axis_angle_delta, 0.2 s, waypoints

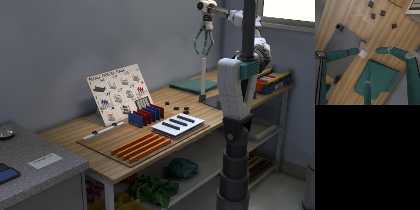R 591 -588 335, 3 14 -99, 99 -12 1, 45, tips 0 -29 199, 25 14 199, -25 14 199. Base. Camera -803 1548 945, 60 -72 -36, -77 -64 0

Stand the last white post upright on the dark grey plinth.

position: 0.0 -0.1 0.2; rotation: 0.15 0.92 -0.35 0.2; gripper: 4.5; index: -0.1 0.1 0.0; middle: 0.0 0.0 0.0
base: 0.0 0.0 0.0
